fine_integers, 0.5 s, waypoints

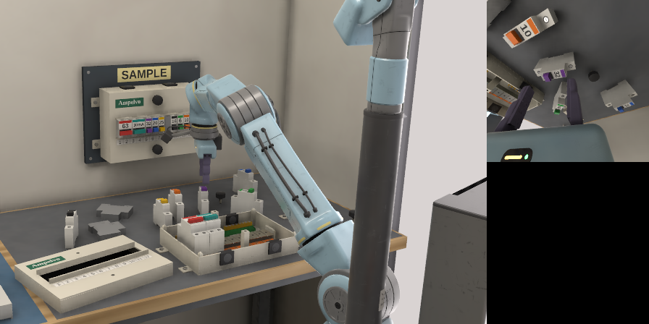R 645 -197 106, 0 1 -100, 78 -63 -1, 56. Base. Camera -511 980 621, 63 -72 -28, -75 -66 4
64504,-19677,10569,-28259,-13558,-41,5644,0,0,0

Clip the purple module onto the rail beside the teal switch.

64401,-19631,6437,-28341,-13579,-46,5645,4,5,2
